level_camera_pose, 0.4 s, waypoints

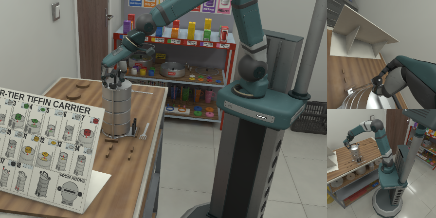R -150 475 1135, -4 100 8, -93 -1 -38, 18, tips 15 23 125, 16 70 126, 6 43 74. Base. Camera 1620, 3 45 90, 100 -6 0
R462619534496600508407499462018t500500500i500500500m500500500 B500500500

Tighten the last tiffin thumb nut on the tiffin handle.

R463619533453582532443499418010t500506500i499494500
